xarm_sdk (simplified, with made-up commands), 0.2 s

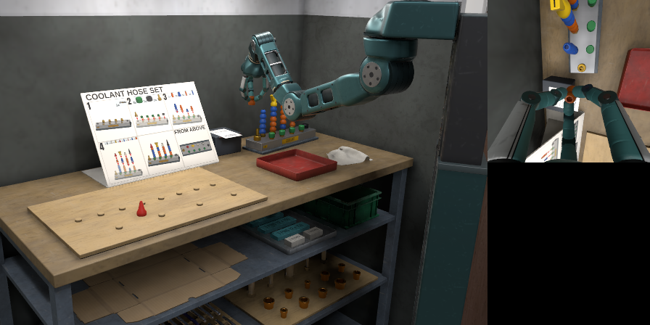R 570 -409 210, 15 -24 -96, -51 81 -28, 12, tips 0 -11 151, 14 8 151, -14 8 152. Base. Camera -7 1323 548, 31 -90 -31, -94 -33 2
arm.set_servo_cartesian([570.1, -409.4, 210.3, -163.8, 0.0, -147.9])
arm.set_gripper_position(72)
arm.move_thumb(0.0, -11.4, 151.2)
arm.move_index(13.5, 7.8, 151.5)
arm.move_middle(-14.3, 8.3, 151.7)
base.move(0.0, 0.0, 0.0)

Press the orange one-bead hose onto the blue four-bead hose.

arm.set_servo_cartesian([555.4, -459.2, 208.5, -163.6, -0.1, -153.1])
arm.set_gripper_position(114)
arm.move_thumb(0.0, 13.2, 135.4)
arm.move_index(-18.4, -9.2, 125.5)
arm.move_middle(18.5, -10.6, 125.8)
